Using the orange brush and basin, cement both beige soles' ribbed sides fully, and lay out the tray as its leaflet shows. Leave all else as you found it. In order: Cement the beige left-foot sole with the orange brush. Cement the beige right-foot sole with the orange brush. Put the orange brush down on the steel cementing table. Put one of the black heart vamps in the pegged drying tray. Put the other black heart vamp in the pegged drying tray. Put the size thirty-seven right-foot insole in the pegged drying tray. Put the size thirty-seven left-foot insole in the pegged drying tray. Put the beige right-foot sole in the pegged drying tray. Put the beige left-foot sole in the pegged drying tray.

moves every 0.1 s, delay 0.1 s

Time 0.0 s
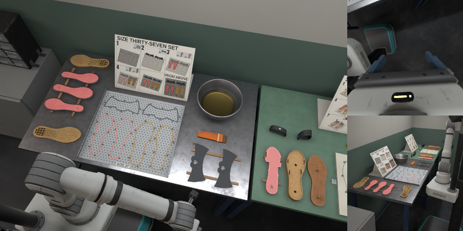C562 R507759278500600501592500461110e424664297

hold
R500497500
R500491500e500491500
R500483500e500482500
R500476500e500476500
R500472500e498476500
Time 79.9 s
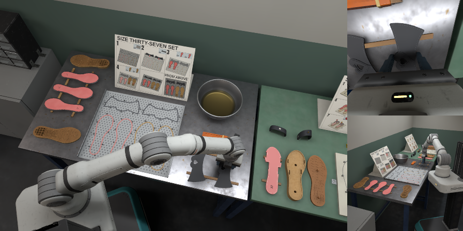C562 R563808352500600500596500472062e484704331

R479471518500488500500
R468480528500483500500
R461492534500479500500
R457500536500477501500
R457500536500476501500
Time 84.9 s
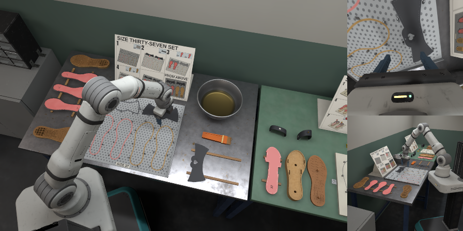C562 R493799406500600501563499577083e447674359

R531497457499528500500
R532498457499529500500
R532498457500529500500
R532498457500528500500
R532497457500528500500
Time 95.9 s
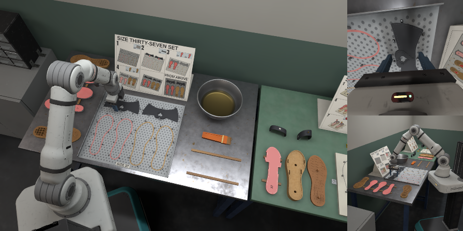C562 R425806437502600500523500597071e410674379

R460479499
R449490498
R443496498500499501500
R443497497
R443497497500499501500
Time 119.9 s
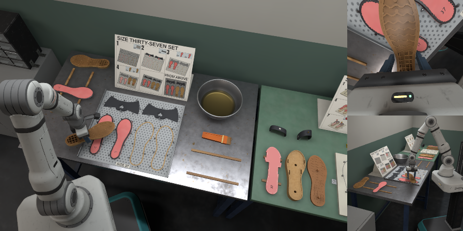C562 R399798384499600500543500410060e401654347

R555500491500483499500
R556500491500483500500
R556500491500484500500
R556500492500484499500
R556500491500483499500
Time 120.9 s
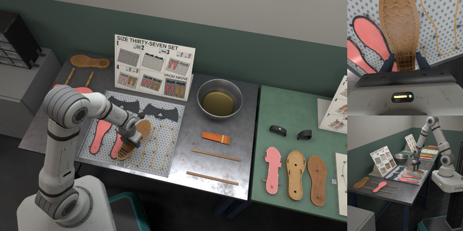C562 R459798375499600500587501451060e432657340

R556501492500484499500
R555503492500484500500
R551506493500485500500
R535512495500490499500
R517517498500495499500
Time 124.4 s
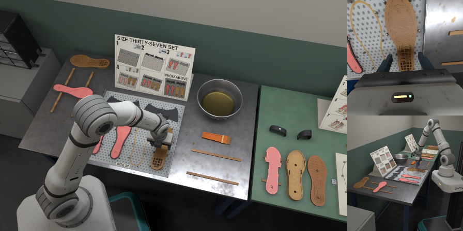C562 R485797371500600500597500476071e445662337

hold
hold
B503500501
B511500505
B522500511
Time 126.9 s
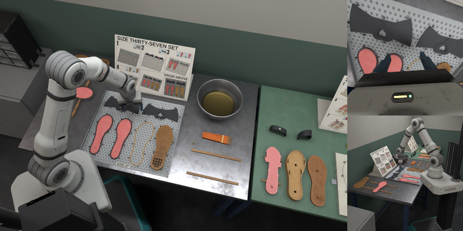C562 R441797427500600499598500518080e415663381

R458500534501482501500
R459501535501482500500
R459501535500483500500
R459500535500483501500
R459500535500483501500
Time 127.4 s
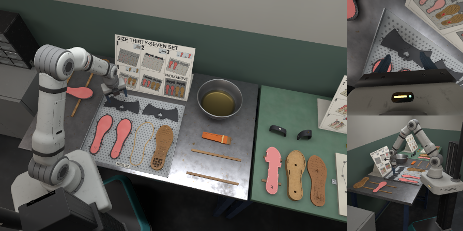C562 R419798445500600499588500547080e403666390

R459500534501483500500
R459501535501482500500
R460500537500482500500
R464500540500482501500
R467500543500483501500
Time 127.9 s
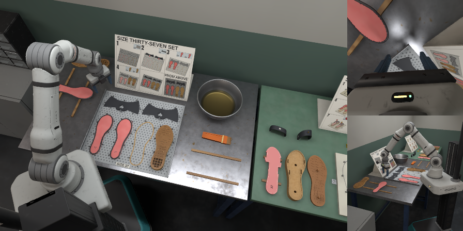C562 R398798463500600499569500573080e392672399

R472501546501483500500
R475501548501483500500
R480501550500483500500
R485501552500483500500
R488501554500484500500
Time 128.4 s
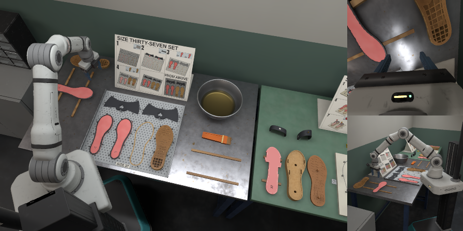C562 R386798488501600499544501590080e385687411

R490501553501484501500
R491501552501485501500
R493503549501486500500
R495510535501490500500
R497516518501495500500
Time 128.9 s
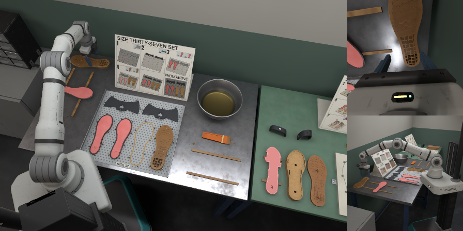C562 R382799511500600499521501598080e383715423

R500512506
hold
hold
hold
R500500500
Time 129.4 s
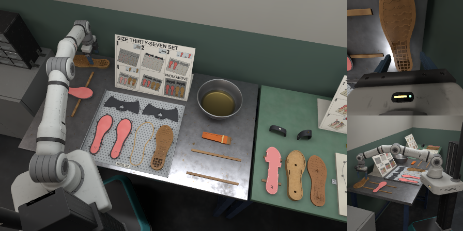C562 R381803513500600500519500598080e383719424

hold
R499504497
R498508493500499500500
R498514492
R499517493
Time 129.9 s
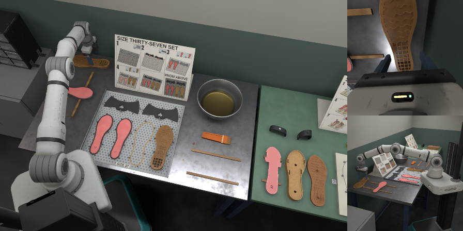C562 R381806511500600500518500598080e382717424

R500517496
R500514498
R500508500
hold
hold
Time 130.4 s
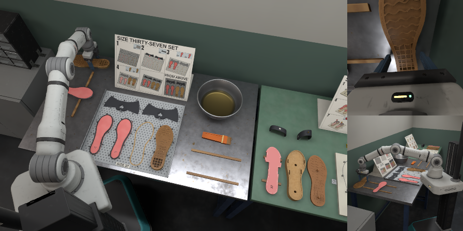C562 R381812511500600500518500598080e382719424

hold
hold
R500500500500500500465
hold
hold
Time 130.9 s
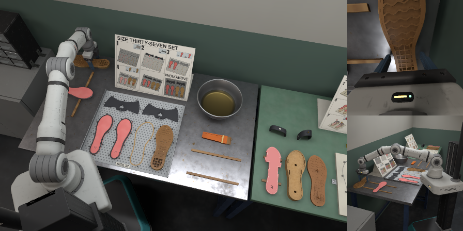C562 R381812511500600500518500598074e382719424

hold
hold
hold
hold
R500499499
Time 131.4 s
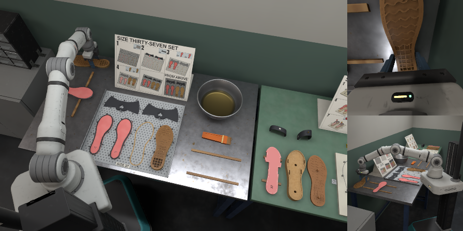C562 R381812511500600500518500598057e382719424

hold
hold
hold
hold
hold
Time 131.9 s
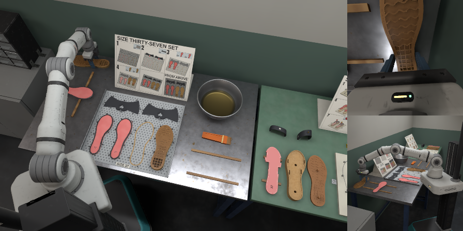C562 R381812510500600500518500598056e382719424

hold
R501498500
hold
hold
hold
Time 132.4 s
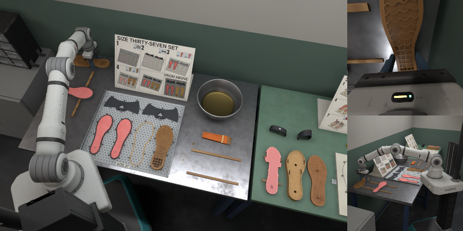C562 R381812510500600500518500598056e382719424

R500489500
R500477498
R502465491500503500500
R506464480500506500500
R511474465500511500500
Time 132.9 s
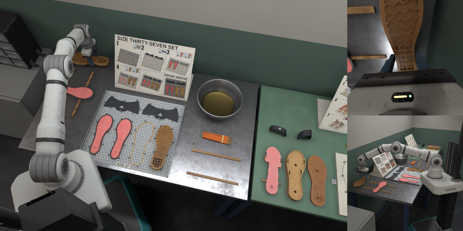C562 R381802508500600500520500598056e383707421

R514489451500514501500
R516498445500516501500
R516499444499517500500
R517499445499517500500
R519499446499516500500
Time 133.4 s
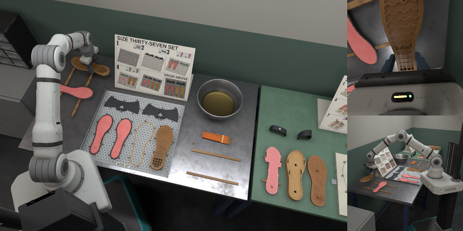C562 R390798481500600501548500588056e387682407

R521499446499516500500
R523499447499517500500
R524499449500517500500
R526499450500517500500
R529499450499517500500
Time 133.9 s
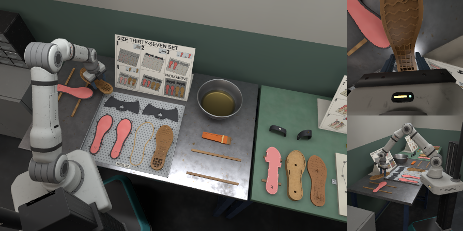C562 R402798455500600501572500570056e394668395

R530499451499517500500
R531500452500517500500
R531500453500517500500
R531499453499517500500
R531499453499517500500
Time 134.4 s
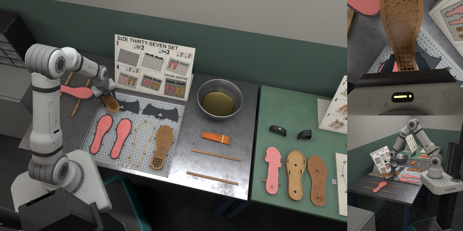C562 R418798430500600500590500545056e403661383

R531500453500517500500
R531500453500516500500
R531499453499516500500
R532499453499517499500
R532500453499517499500
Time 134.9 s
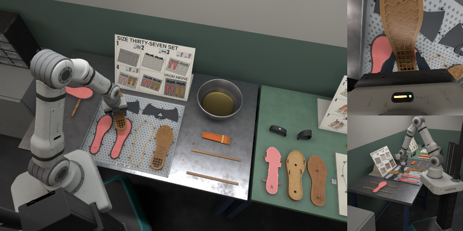C562 R435798406499600500599501516056e413656371

R532500454500517500500
R531499454500517500500
R531500453500517500500
R531502454499516499500
R529505457499515499500
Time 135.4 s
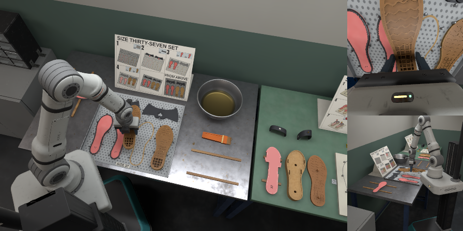C562 R449799384499600500599501489056e423655358

R520512471499510499500
R510517486500505500500
R503514497
hold
hold
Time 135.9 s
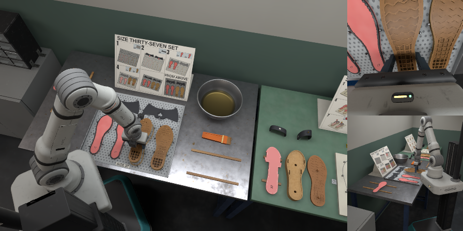C562 R456805374499600500597501476056e431658357

hold
hold
hold
hold
R501500501
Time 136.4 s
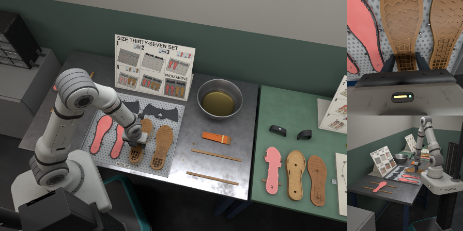C562 R456804374499600500597501476056e431658357

hold
hold
hold
R500506499500501500500
R501512498
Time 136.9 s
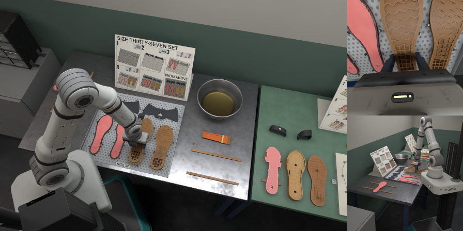C562 R457805374499600500597500476056e432659358

R501515498
R501513499
R500509500
R500505501
hold
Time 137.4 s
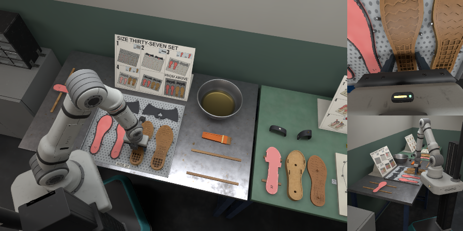C562 R457811374499600500597501475056e437663360

hold
hold
R500500499500500500511
hold
hold
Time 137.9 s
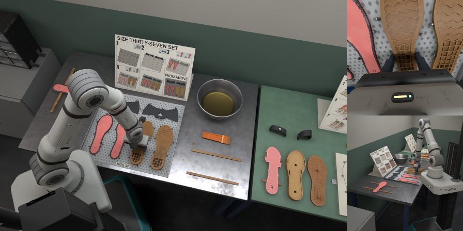C562 R457812374499600500597501475056e437663360

hold
hold
hold
hold
hold
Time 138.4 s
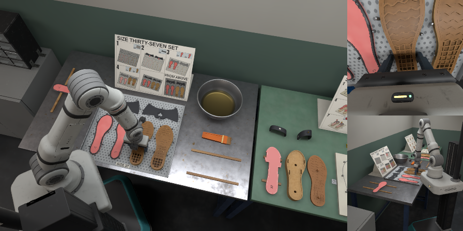C562 R457812374499600500597501475067e437663360

R500490500
R500477500
R500462500
R500453500
R500448500
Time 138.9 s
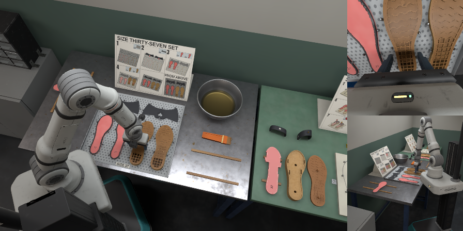C562 R457798374500600500597500476067e426654353

R500448500
R500458500
R500471500
R500486501
R501495501
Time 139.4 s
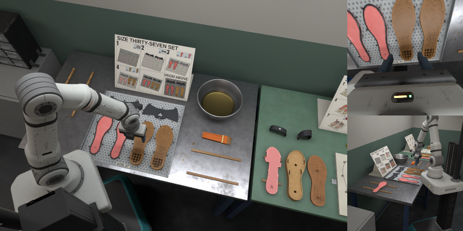C562 R457780374500600500597500476067e411646343

hold
hold
hold
hold
hold
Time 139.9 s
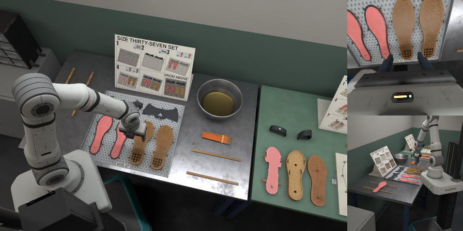C562 R457779374499600500597501476067e411646343

hold
hold
hold
hold
hold
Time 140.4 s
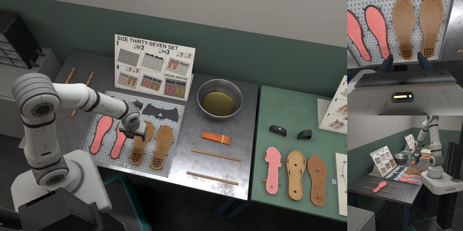C562 R457779374499600500597501476067e411646343

hold
hold
hold
hold
hold
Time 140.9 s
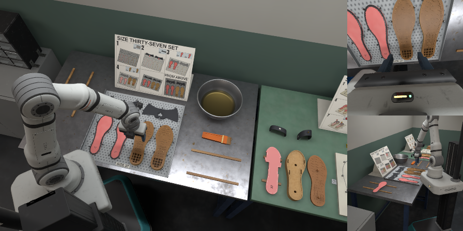C562 R457779374499600500597501476067e411646343

done
